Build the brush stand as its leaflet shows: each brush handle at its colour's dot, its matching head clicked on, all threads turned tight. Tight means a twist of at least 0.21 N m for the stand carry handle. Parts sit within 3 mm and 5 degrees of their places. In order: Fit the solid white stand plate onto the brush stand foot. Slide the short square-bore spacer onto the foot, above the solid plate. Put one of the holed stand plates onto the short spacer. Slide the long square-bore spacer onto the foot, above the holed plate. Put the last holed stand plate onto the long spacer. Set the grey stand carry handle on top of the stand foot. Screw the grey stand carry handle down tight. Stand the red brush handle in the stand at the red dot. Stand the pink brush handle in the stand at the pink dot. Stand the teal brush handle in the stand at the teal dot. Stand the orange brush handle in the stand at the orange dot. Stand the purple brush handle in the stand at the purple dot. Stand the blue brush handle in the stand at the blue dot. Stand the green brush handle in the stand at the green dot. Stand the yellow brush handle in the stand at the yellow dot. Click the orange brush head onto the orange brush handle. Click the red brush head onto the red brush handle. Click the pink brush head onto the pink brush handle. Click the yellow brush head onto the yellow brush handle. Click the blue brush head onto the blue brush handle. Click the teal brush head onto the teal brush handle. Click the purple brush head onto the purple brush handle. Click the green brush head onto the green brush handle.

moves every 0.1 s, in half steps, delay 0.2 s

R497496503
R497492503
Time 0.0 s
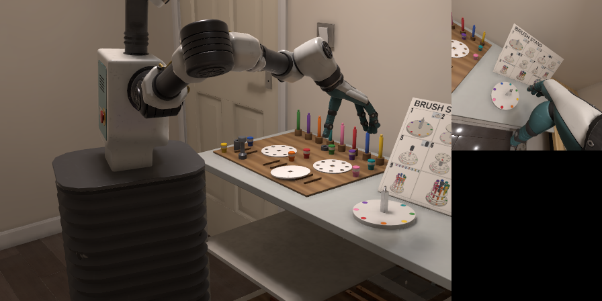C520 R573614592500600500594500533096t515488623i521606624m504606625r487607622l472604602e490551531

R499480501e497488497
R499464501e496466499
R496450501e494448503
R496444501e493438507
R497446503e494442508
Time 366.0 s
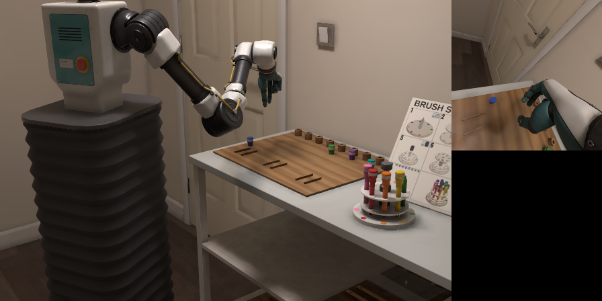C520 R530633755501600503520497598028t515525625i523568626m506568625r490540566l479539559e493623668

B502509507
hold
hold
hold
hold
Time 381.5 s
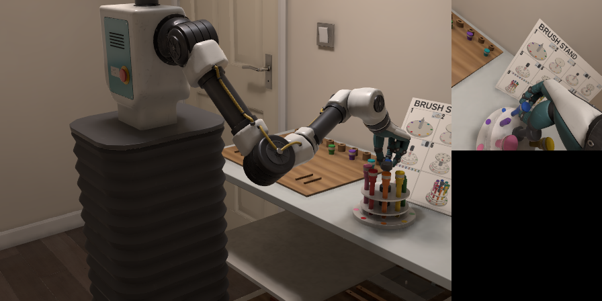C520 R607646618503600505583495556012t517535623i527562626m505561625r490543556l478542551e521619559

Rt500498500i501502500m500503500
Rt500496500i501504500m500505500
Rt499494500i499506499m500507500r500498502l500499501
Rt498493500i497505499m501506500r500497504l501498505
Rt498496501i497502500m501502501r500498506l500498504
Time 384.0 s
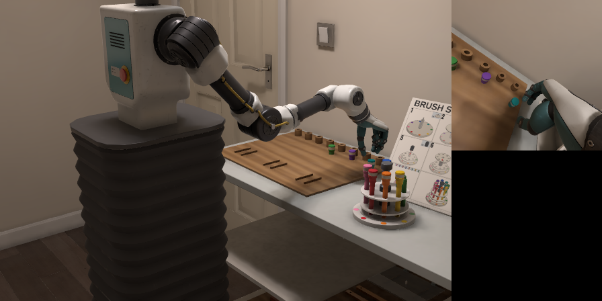C520 R614662689502600501587497550033t515523624i524571625m507571625r490540566l478539559e523615636

R504510507
hold
hold
hold
hold
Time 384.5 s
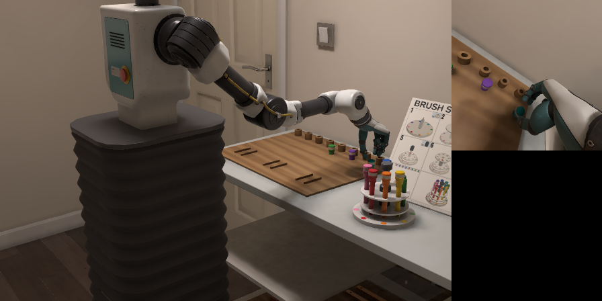C520 R616665692503600502587496550033t515523624i524571625m507571625r490540566l478539559e525611638

R499498499
hold
hold
R497508500
R497522500499502499500
R499524499
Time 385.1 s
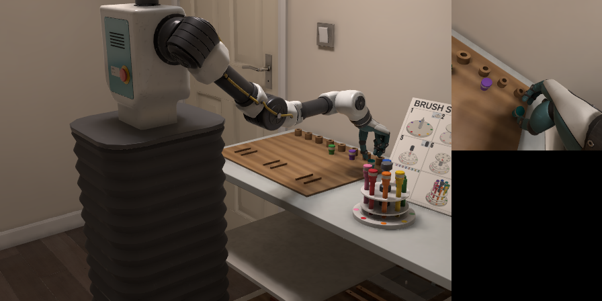C520 R616666692503600502587497550033t515523624i524571625m507571625r490540566l478539559e525611638

R497518500
R497510500
hold
hold
hold
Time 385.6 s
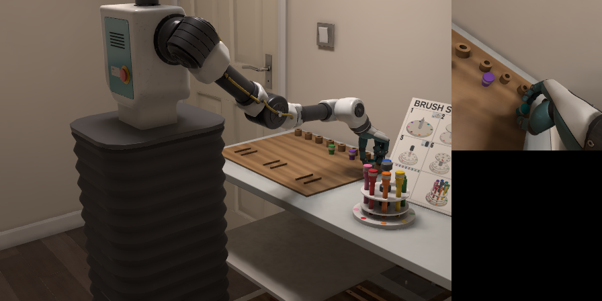C520 R616671692504600501587496549033t515523624i524571625m507571625r490540566l478539559e526610639

hold
hold
hold
R496496501
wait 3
Rt500504500i500496500m500496500
hold
Rt500504500i500496500m500495500
Rt500503500i500496500m500495500
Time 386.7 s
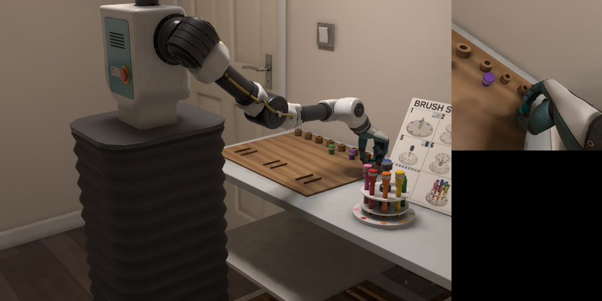C520 R616671692503600501587496549028t515525624i524568625m507568625r490540566l478539559e526610639

Rt500503500i500496500m500495500
Rt500503500i500496500m500495500
Rt500503500i500496500m500495500
R496492499t499499500i500496500m499500500
R496470496500498500500i500495500m500501500
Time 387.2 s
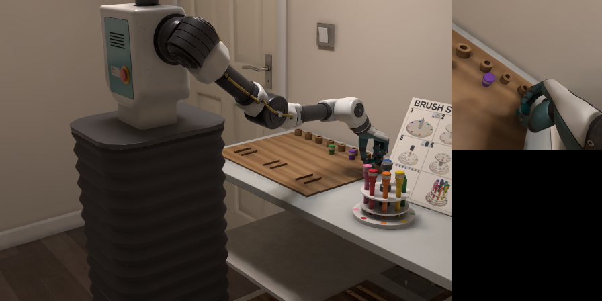C520 R616671692503600501587496549019t516528624i524563625m507562626r490540566l478539559e526610639

R494450489t500502500i499500500m500499500
R489444466500492500500t501513497i499497499m500493498r500500499l501500499
R480452441500486500500t502519495i499494498m499491497r500500497l501501497
R475454424500484500500t502515496
R472456415499482501500t502516495i499492497m500491496r500500497
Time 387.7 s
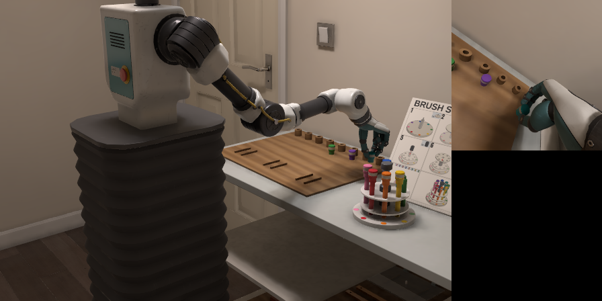C520 R614661685504600502584496554016t515530624i524561625m506561626r490540565l479539558e522618633

R473456411499478501500t502519494i498491496m500490495r500500497l500500498
R476456408500478500500t502522493i498490496m500489495l500500498
R480454407500478500500t502524491i498489496m499488495r500500497l500501498
R487454405499478501500t502527489i498488495m499487494r500500497l501501498
R496454405500478503500l500501498
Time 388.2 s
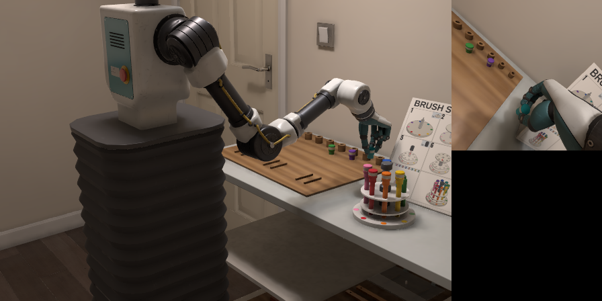C520 R607649660504600502572496569015t516531624i524560625m506561625r490540560l479540555e520627611

R503454404501478501500t502526490r500501498l500501498
R510454405500480500500l500500498
R514454407499480501500
R519454408500480503500i497487496r499501499l500501499
R523456410501480501500
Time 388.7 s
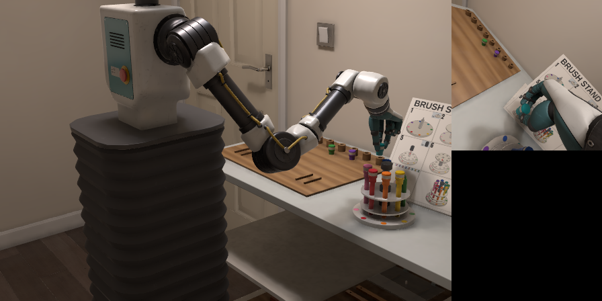C520 R608638634503600502557497582014t515531624i524560625m506561625r490541557l479541552e530621578

R523470415500480500500
R519494425500484500500i497487495r500501499
R511516449501490501500
R504530479
R499526499500498500500
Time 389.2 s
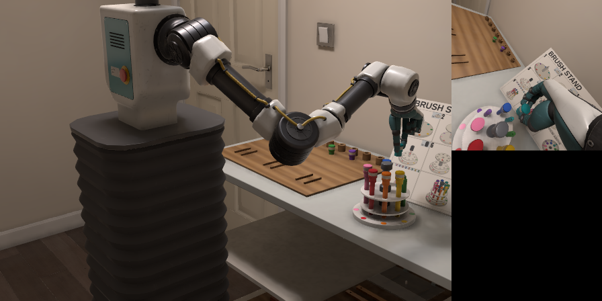C520 R614634613502600503544497590014t515531624i523560625m505561625r490542556l478542551e535605555

hold
R497500503
hold
hold
hold
hold
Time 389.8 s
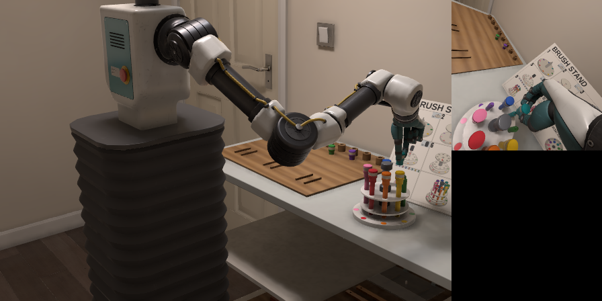C520 R614638613502600503543497590014t515531624i523560625m505561625r490542556l478542551e534606556

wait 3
R499498501
R499504501
R499506501
R499508501
R499508501
R497508503t501525490r500501500
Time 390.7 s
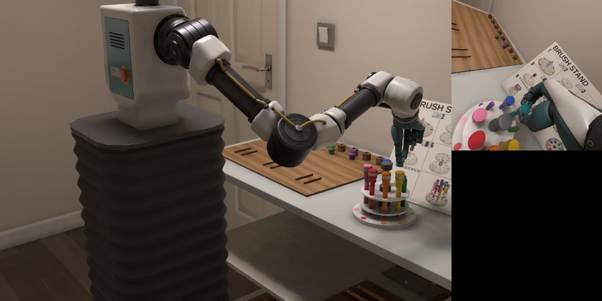C520 R614640613502600503543497590014t515531624i523560625m505561625r490542556l478542551e534607557

R497506503
R499508501
R497508500
R497508500
R497506500
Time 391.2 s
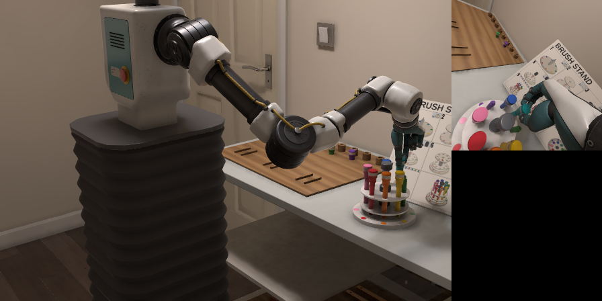C520 R614643613502600503543497590014t515531624i523560625m505561625r490543556l478542551e533608558

R497508500
R497510500
R499496501
hold
hold
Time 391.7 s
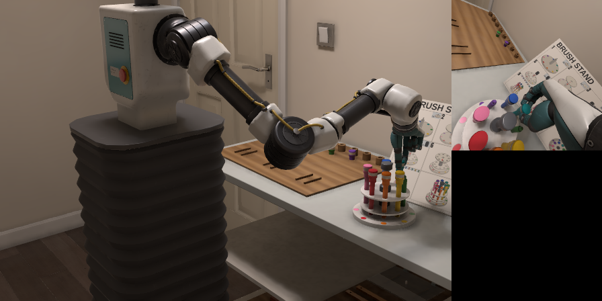C520 R614643613502600503543496590014t514531624i523560625m505561625r490543556l478542551e533609558

hold
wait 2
Rt503530487i498485494m500485493
Rt504533485i498483493m500483492
Rt504534485i497483493
R497500500
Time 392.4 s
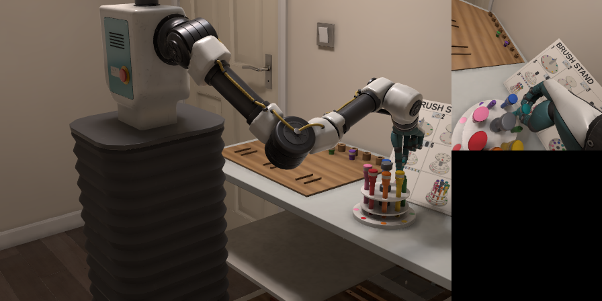C520 R614643613502600503543497590014t514531624i524560625m506561625r490543556l478542551e533609558

R497506500
R497514500
R499520499499500501500
R497524497
R496530499499502504500
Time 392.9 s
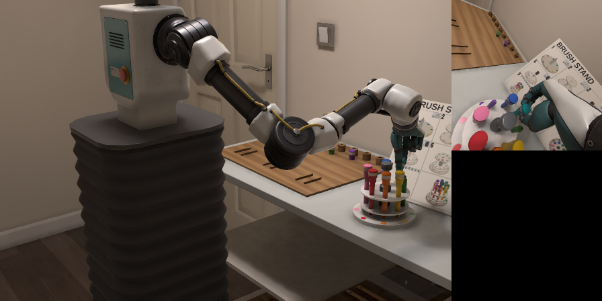C520 R614644613502600503543496590014t514532624i523560625m507561625r490543556l478542551e533609558

R496536499t506534484
R497534497499500504500
hold
hold
R496522499
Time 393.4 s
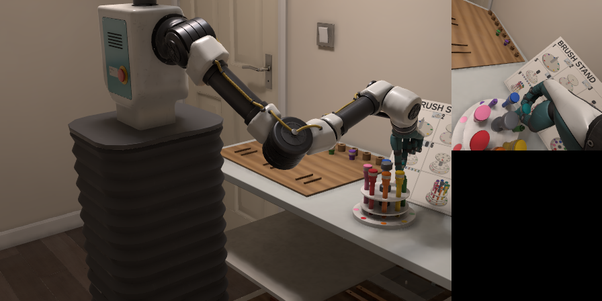C520 R614646613502600503543496590013t514532623i523559625m507561625r490543556l478542551e533610559

R497510500499500501500
R499500501500500500500
R500498503
hold
hold
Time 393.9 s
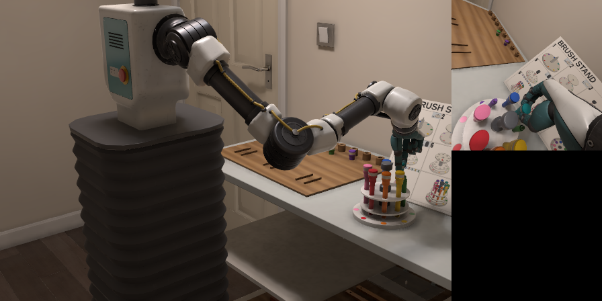C520 R614645613502600504543496590014t514532624i523560625m507561625r490543556l478542551e532609558

hold
R499496501
R499496501
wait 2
R496498501t502522492i499490496m499489495
Rt500504499i500498499m500498499
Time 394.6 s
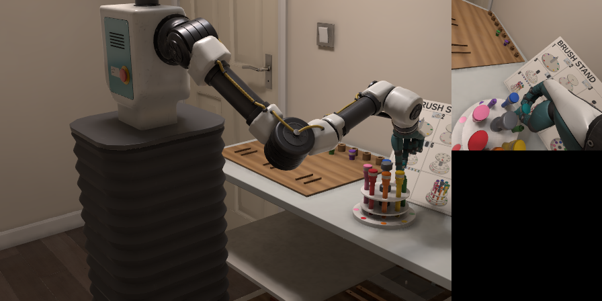C520 R614645613502600503543496590014t514532624i523560625m507561625r490543556l478542551e533609558

Rt500498500i500502500m500502500
Rt500496500i499504500m500504500
R499500501t500495500i499506500m500506500r500499501l500499501
R499496501t501496500i500506500m500506500r500500503l500500503
R497474503m500503500r500498506l500499504
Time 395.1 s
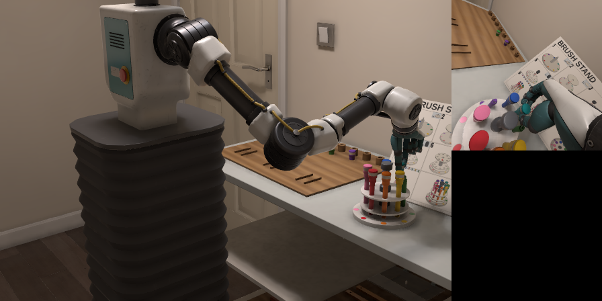C520 R614646613502600503543496590022t514528624i523564625m506565625r490543556l478542551e532609558

R497450503t501500500i501501500r500499503l501498506
R497436500r500497504l501498503
R497438500r500499505l500499502
R497460500l500500502
Rr500500502
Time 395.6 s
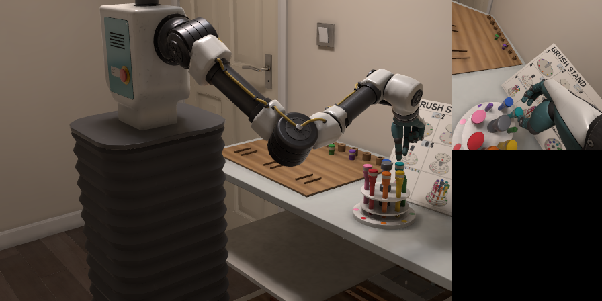C520 R614634613502600503543496590027t515526624i524568625m506568625r490540563l478540557e535605555

Rr500500501
Rl501499501
hold
B500499505
B499497515
B498495526
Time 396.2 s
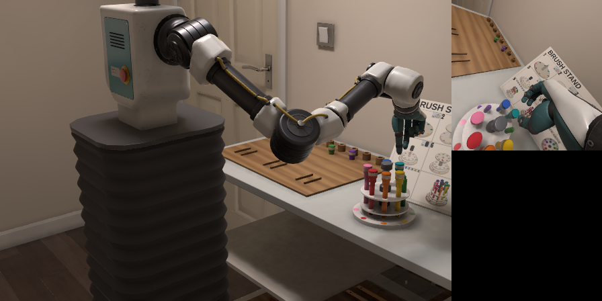C520 R614633614502600503543496590027t515526624i524568625m506568625r490540566l479539559e536604555

B497493536
B497491545
R499496501 B497490553
B496489561
B496487568
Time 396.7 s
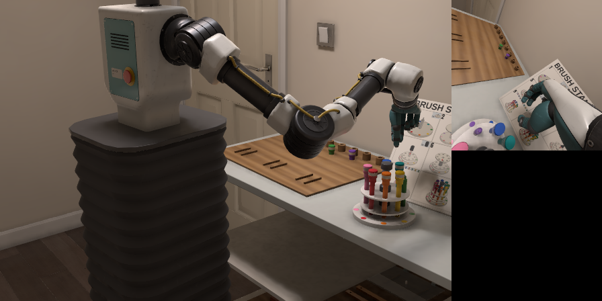C520 R616633634501600504529496596027t515526624i524568625m506568625r490540566l479539559e547604565

B496486572
B495485576
B495485578
B495485578
B495486577
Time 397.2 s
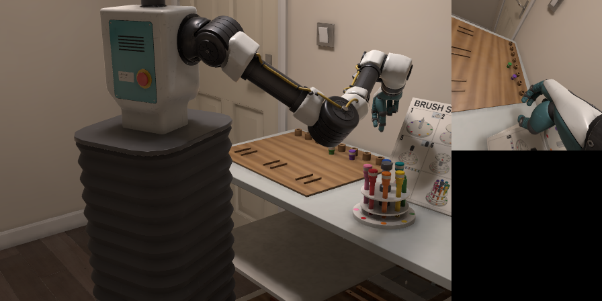C520 R612633672500600504501496600027t515526624i524568625m506568625r490540566l479539559e564604586

B496486574
B496486571
B496488565
B496489558
B497490550
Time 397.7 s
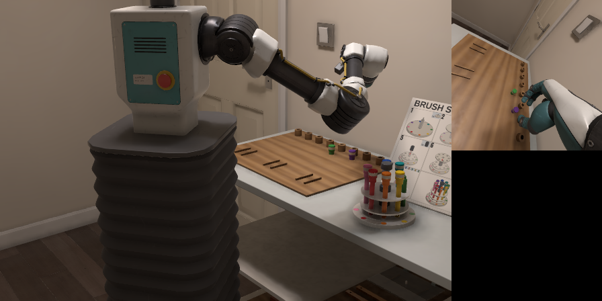C520 R597633708499600503473496596027t515526624i524568625m506568625r490540566l479539559e575604612

B497492542
B498494533
B498496523
B499498512
hold
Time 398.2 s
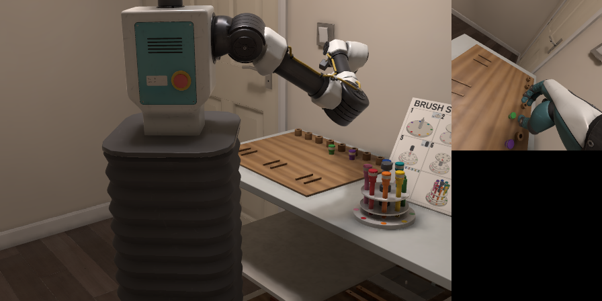C520 R585633724499600503459496591027t515526624i524568625m506568625r490540566l479539559e578604627

hold
hold
hold
R516514493500498500500t500497500i500503500m500503500
R533532487500496500500
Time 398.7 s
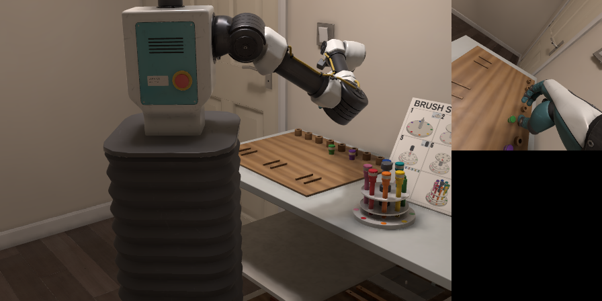C520 R584633725499600503459496591027t515526624i524568625m506568625r490540566l479539559e578604627

R550548482500494500500m500502500
R561558479500492500500
R567566476500492500500
R561566479500492500500t500500501
R545570483
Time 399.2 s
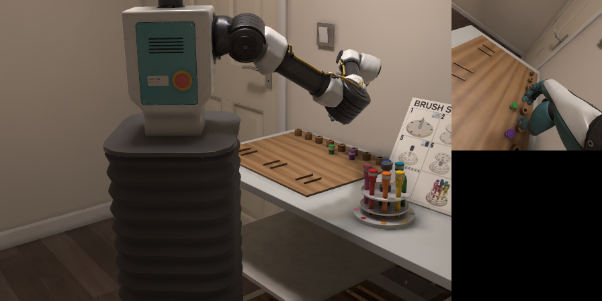C520 R599647720498600503454496589033t515523624i524570625m507571625r490540566l479539559e579603626

R528570489501496499500
R511558494
R500538497
R497518497
hold
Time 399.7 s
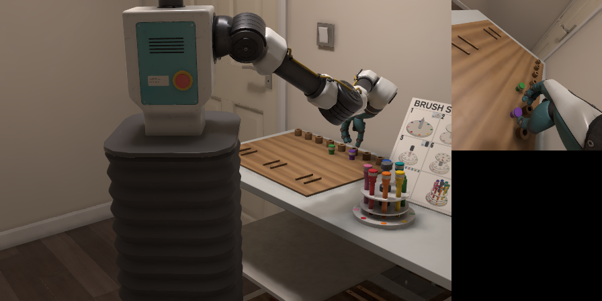C520 R606664718498600503451496587033t515523625i524570625m507571625r490540566l479539559e574606632

hold
hold
hold
hold
R497494500
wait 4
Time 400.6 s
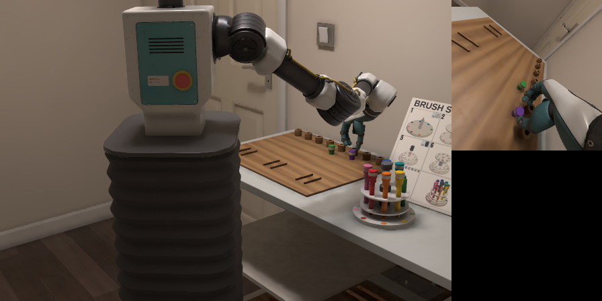C520 R606665718498600503451496587033t515523625i524570625m507571625r490540566l479539559e574606633

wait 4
R497510497
R497524497499500499500
R496528499
R496520499
R497510497
hold
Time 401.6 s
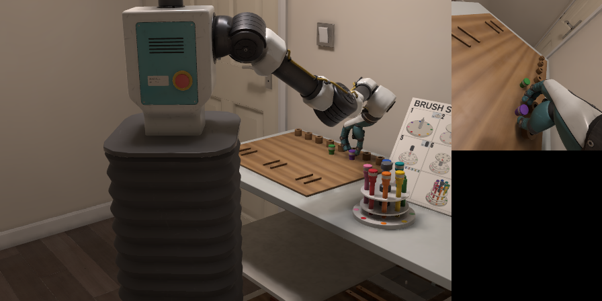C520 R606671718498600503451497587033t515523625i524570625m507571625r490540566l479539559e572608635

hold
hold
Rt500506500i500497501m500495500
R499496499
Rt500506500i500496500m500495500
Rt500505500i500494500m500495500
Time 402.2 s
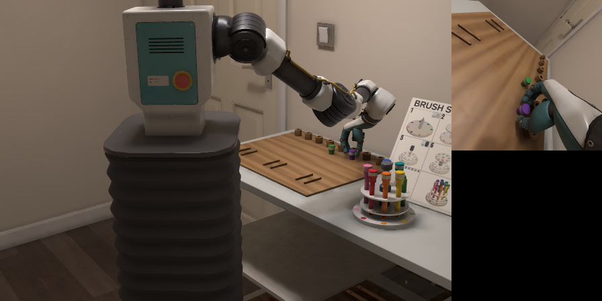C520 R606671717499600503451497587026t515527625i524569626m506567625r490540566l479539559e572608636

Rt500505500i500494500m500495500
Rt500505500i500494500m500495500
Rt500502499i499498499m500499499
R497492497t501512496i499494498m500495498r500500499l500500499
R497476497t502523491i498490496m499491495r500500497l500500497
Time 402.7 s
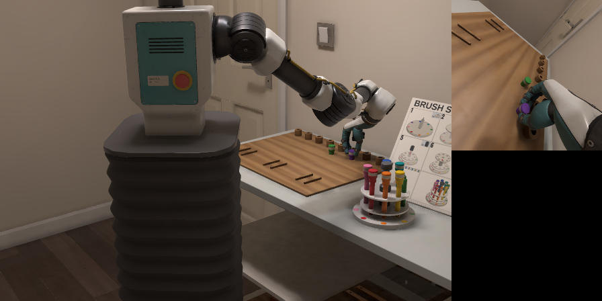C520 R606671718499600503451497587017t515530625i524563626m507563626r490540566l479539559e572608636

R496454499t503530488i498486495m499487494
R496432499t503528489r500500497l501500497
R496416496t503527489i497486495r500500497l501501498
R487408496r500500497l501501498
R477410494r500500497l500500498
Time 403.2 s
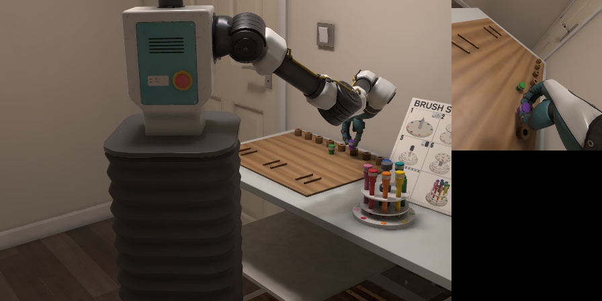C520 R606658718499600503451497587014t515533624i524562625m506562625r490540562l479539556e576604630

R467414493r500500497l500500498
R459420493
R456434493r500501498l500501498
R460448494
R476472496
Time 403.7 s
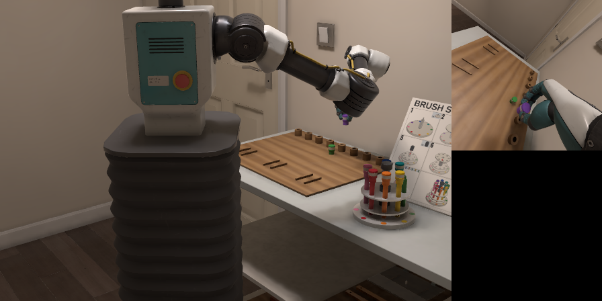C520 R597637716499600503451497587014t515533624i524562625m506562625r491540558l479540553e584595620

R490490499r499501499l500501499
hold
hold
R497496500500502500500r500501499
hold
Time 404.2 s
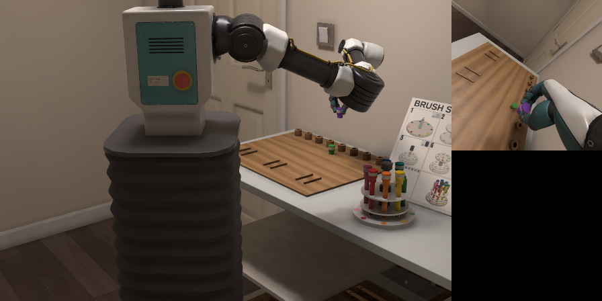C520 R594634716499600503451497587014t515533624i524562625m506562625r490541557l478541551e586593619

R499496499500500500500 B497502493
B491506480
B485511465
B481516452
B477519442
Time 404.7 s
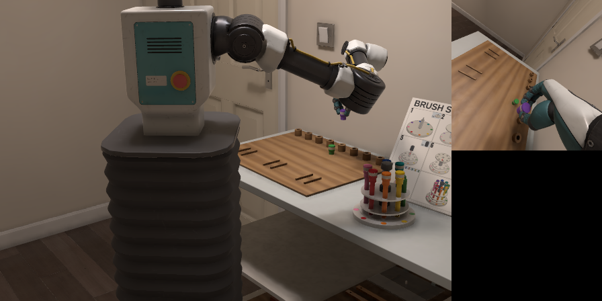C520 R598634706498600502456497590014t515533624i524562625m506562625r490542556l478541551e583593608

B473522435
B471524430
B472524429
B472523430
B474522434
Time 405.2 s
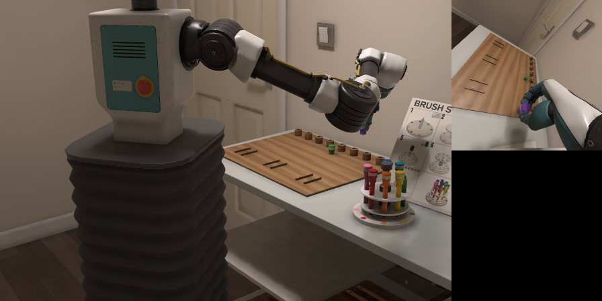C520 R602633657499600503480497598014t515533624i524562625m506562625r490542556l478541551e565593567

Rt502526489r500501499 B477519442
B481516451
B485511464
B491507478
hold
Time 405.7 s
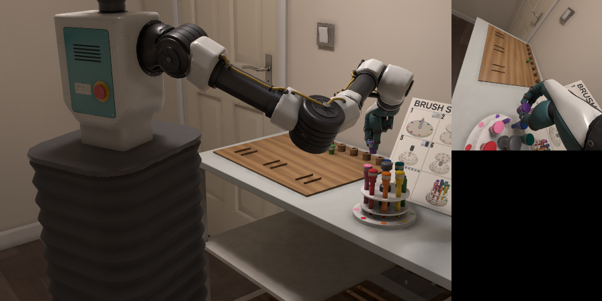C520 R597633617500600503501497600014t515534624i524562625m506562625r490543556l478541551e542593538

R501500504
hold
hold
hold
R493496499
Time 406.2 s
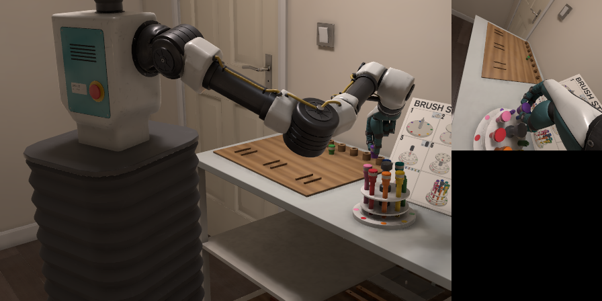C520 R598634615500600503502497600014t515534624i524562625m506562625r490543556l478541551e541593536

R496504504
R499514510501498501500
R499518510
R499516507
hold
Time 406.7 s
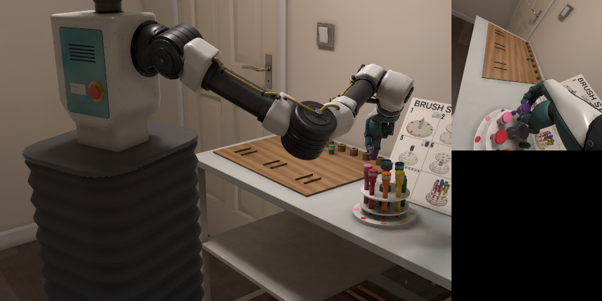C520 R597636616499600504501496600014t515534624i524562625m506562625r490543556l478541551e540596538

hold
hold
hold
R497498500
hold
hold
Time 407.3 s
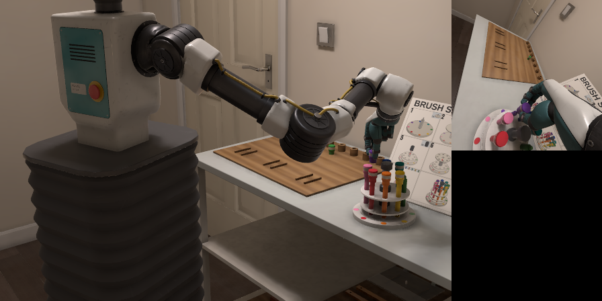C520 R597638617499600504501496600014t515534624i524562625m506562625r490543556l478541551e540597539

R497496500
R497498500
R499502501
R499506501
R500508503
R499508501
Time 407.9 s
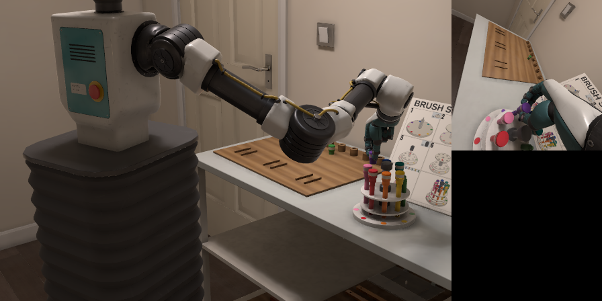C520 R597639617499600504501496600014t515534624i524562625m506562625r490543556l478541551e539598539

R499508501
R500508500
R497508500
R497508500
R497508500
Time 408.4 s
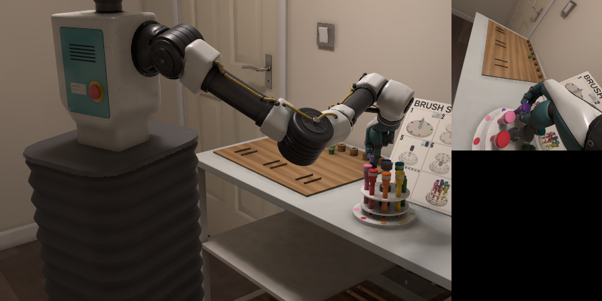C520 R598642617499600504501496600014t515534624i524562625m506562625r490543556l478541551e539600541

R497508500
R497508500
R497508500500500500500
R497496500
hold
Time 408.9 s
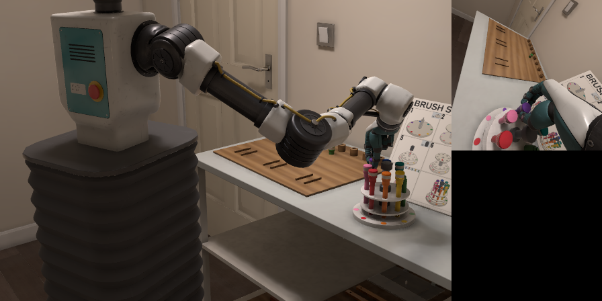C520 R598644617500600504501496600014t515534624i524562625m506562625r490543556l478541551e538601541

R500498500
hold
hold
hold
Rt503530487i498483494m500485494
Rt504533484i497481492m499483492
